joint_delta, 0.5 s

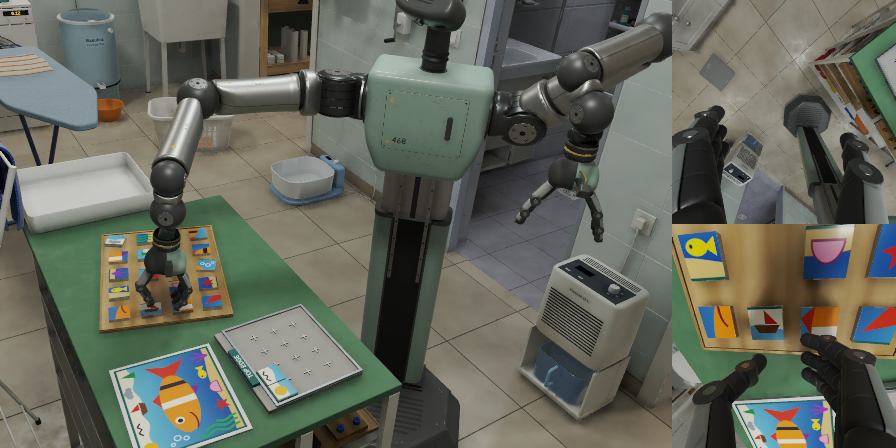R joints 93 65 -110 81 -72 -2 -16, 533 -523 63, 6 -9 -99, -53 84 -10, 39, tips 0 -29 145, 23 27 147, 0 27 147, -23 27 147. L joints -19 140 36 113 -74 44 -126, 453 304 382, 0 0 -100, 0 -100 0, 126, tips 0 76 145, 23 -74 147, 0 -74 147, -23 -74 147. Torso joints 816. Base. Camera 1637 46 1003, -85 -14 -51, -20 98 7

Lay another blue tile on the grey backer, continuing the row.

R511527457483531507472499t500500500i500500500m500500500r500499500 L500501501498498502498500 T498 B500500500
